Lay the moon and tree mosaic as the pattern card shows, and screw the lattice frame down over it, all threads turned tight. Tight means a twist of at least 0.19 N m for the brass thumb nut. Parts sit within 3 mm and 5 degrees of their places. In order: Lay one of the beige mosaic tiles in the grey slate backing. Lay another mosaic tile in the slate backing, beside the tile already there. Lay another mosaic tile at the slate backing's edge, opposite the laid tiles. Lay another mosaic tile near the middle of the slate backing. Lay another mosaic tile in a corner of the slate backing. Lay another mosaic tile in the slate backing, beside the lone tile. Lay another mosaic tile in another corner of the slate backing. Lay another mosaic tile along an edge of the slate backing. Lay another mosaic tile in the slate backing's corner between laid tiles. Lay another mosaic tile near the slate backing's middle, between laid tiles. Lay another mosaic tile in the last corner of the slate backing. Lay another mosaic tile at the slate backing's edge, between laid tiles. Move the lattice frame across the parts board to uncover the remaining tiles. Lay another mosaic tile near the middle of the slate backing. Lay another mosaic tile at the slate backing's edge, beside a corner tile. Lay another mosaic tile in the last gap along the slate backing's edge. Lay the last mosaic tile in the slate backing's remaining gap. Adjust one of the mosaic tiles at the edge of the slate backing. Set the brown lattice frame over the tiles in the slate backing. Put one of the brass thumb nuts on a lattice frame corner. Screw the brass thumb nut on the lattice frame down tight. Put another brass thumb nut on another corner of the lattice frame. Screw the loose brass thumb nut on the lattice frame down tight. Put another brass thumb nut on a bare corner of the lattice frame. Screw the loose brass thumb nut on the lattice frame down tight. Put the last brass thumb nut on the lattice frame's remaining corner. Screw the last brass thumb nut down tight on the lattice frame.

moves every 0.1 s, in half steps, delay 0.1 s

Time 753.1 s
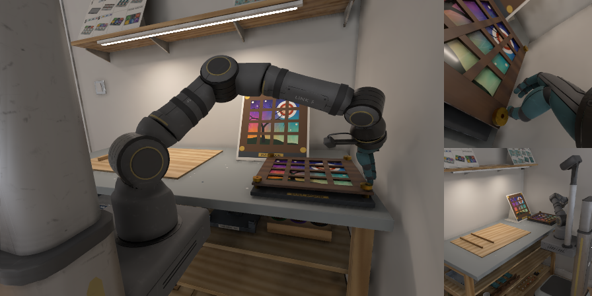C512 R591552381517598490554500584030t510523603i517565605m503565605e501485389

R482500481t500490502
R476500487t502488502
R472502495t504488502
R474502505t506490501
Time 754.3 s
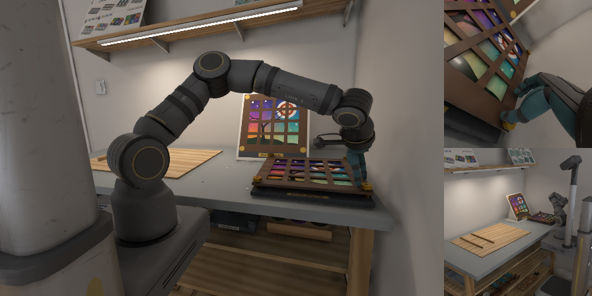C512 R587552385516598490555500584044t518509605i517565605m503565605e497483392

R526500495t493509499
R525500484t491507499
R519500476t489503499
R509500473t491498500
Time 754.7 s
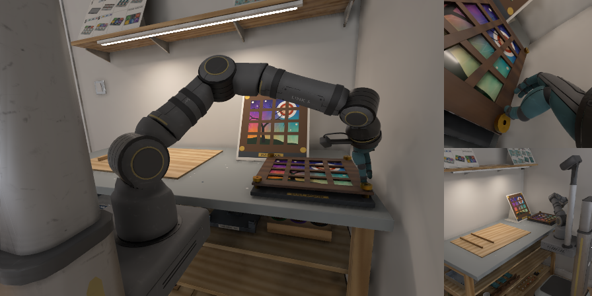C512 R591552383516598490555500584031t513522603i517565605m503565605e500485390

R501500473t494495501
R492500475t497492501
R483500479t499491501
R477500484503500505500t502490501
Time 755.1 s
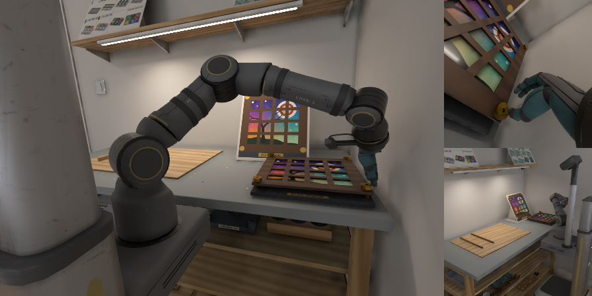C512 R590552379517598490554499584032t506520603i517565605m503565605e500485389

R473500491508500515500t504490501
R477500494510500517500t506491501
Rt508494501
Rt507498501
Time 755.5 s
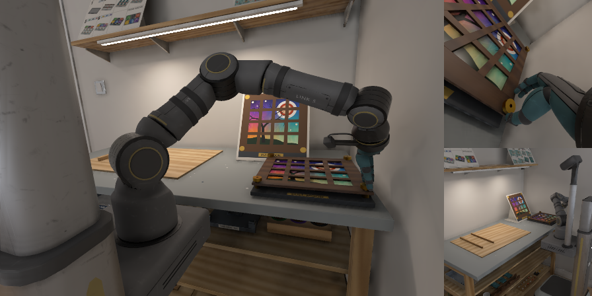C512 R586552378509599494554500584043t511509604i517565605m503565605e501484387

Rt503503500
Rt500505500
hold
R498500506
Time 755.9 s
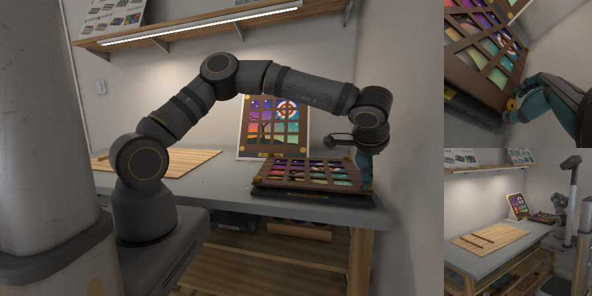C512 R586552378509599494554500584040t513512605i517565605m503565605e501484387

R494500515
R493500525497500495500
R494500529491500487500t501503500
R498500531490500483500
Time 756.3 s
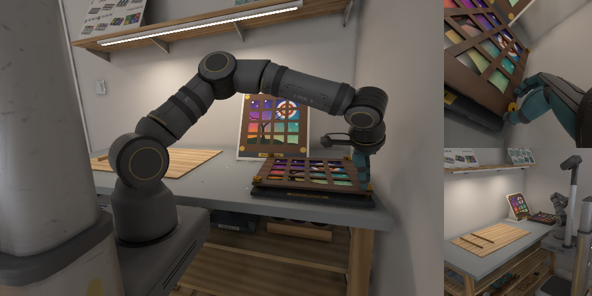C512 R585552381513599491555500584044t512508605i517565605m503565605e498483389

R507500527t502507500
R515500523t501509500
R523502514t499510499
R526500505t497510499
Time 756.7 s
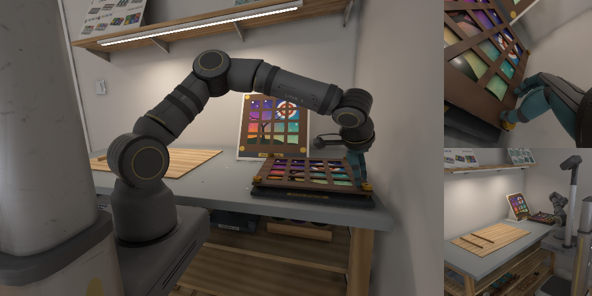C512 R587552385517598490555499584041t517511605i517565605m503565605e497482391

R526500495t495508499
R523500485498500499500t493504499
R518500478t492500500
R509500473t493497500e512510495
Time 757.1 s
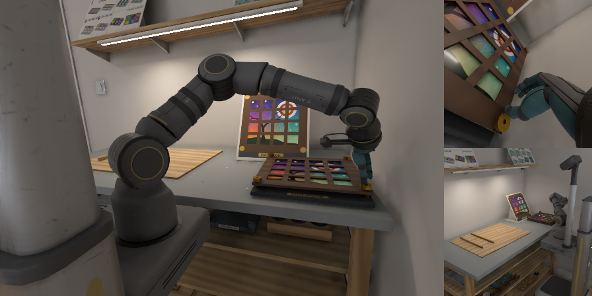C512 R591552383517598489555500584030t514522603i517565605m503565605e500485390

R501500473t495494501
R492500475t497492501
R483500479t499489501
R479500478503500505500t501488501
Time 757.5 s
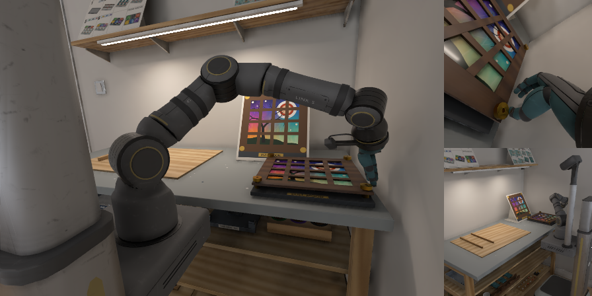C512 R590552379517598489555500584031t507521603i517565605m503565605e500485389

R480500476508500515500t504488501
R481502478515500523500t506490501
R481504487517500527500t505497501
R482502497515500523500t502502500
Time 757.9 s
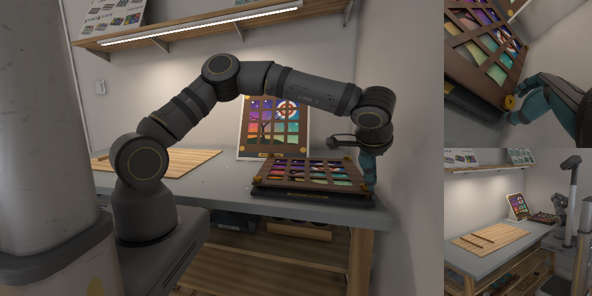C512 R586552376506600496555500584043t512509604i517565605m503565605e503486385

R487500501t501504500
hold
Rt500502500
hold
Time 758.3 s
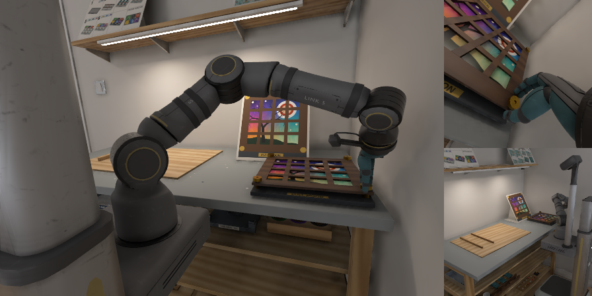C512 R584552376500600500555500584039t513513604i517565605m503565605e504486384

hold
Rt500505500i500494500m500494500
Rt500511500i500489500m500489500
Rt500512500i500488500m500488500
R499500502t500511500i500494500m500494500
Rt500504500i500499500m500499500
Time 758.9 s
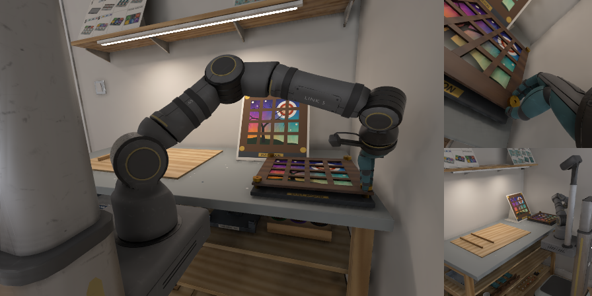C512 R584552376500600500554500584020t513523605i518555606m503555606e504486384

Rt501509497i500492497m500496498
Rt502519493i500485495m501492497
Rt503527488i499480492m501489495
R499500502500522500500
R501500502500562500500t503527488i499481492m500488495e463478538
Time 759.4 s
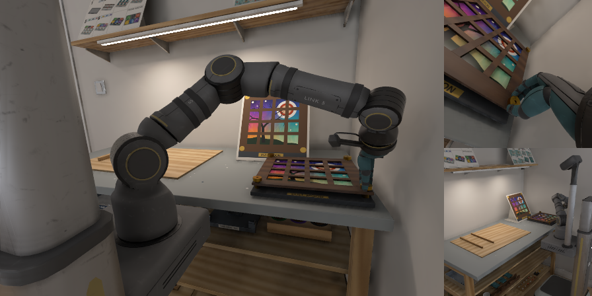C512 R584553376500600500557500582016t513525604i517553605m504554605e503486385

R501500502500600500500
R501500502500618500500i498482493
R501498502500600500500e446492564
R502498501501562498500
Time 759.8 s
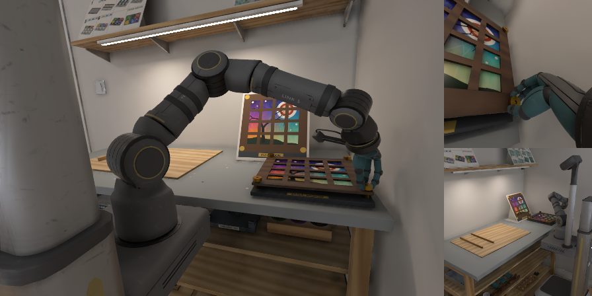C512 R584553377500600500594500535016t510525604i518551605m503555605e493482395

hold
hold
Rt509527489i499485494
hold
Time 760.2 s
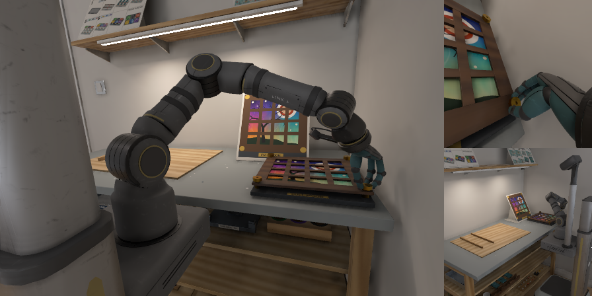C512 R585553377501600500597499524016t509524604i517551605m503555605e491482398

R501500496500512500500
R502500494499534502500t509526489i500486494
R501500496499540502500
R501500496500530500500
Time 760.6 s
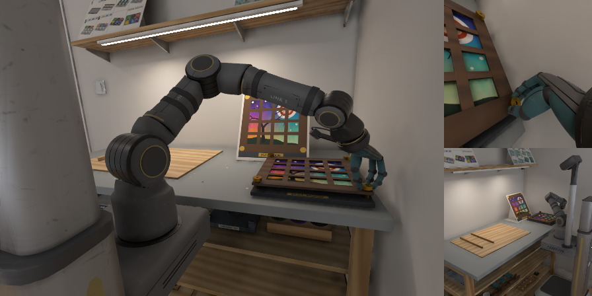C512 R585553377500600500599500510016t510524604i518551605m503555605e490483401

hold
hold
Rt510527489
hold
R501500496498508501500
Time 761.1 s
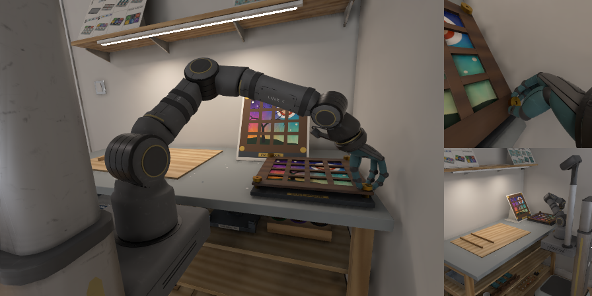C512 R585553377501600501600499504016t509524604i519550605m503555605e489484402

R501500496498522501500t511527489i498486494
R501500496499528502500
R501500496500520500500
hold
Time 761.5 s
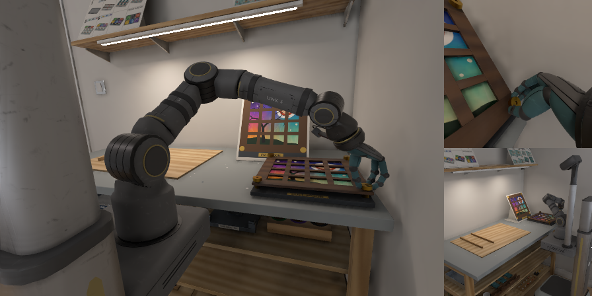C512 R585553377500600500600500492016t509524604i518550605m503555605e489486405

Rt513527489
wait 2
R501500496499516502500
R501500496500528500500e496532530
R501498496500528500500
